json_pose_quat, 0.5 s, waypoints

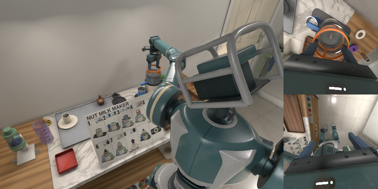R 333 -115 1419, 0 0 -100, 0 -100 0, 110. L 477 602 1109, 0 -1 -100, 100 -5 0, 76. Base. Camera -415 -67 1734, 59 52 -62, 66 -75 0
{"right": {"position": [0.333, -0.115, 1.419], "rotation": [0.000, -1.000, 0.000, 0.000], "gripper": 0.110}, "left": {"position": [0.477, 0.602, 1.109], "rotation": [0.004, 0.725, 0.689, -0.002], "gripper": 0.076}, "base": [0.000, 0.000, 0.000]}

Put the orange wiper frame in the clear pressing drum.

{"right": {"position": [0.333, -0.116, 1.419]}, "left": {"position": [0.477, 0.603, 1.098], "rotation": [0.004, 0.725, 0.689, -0.001], "gripper": 0.080}}
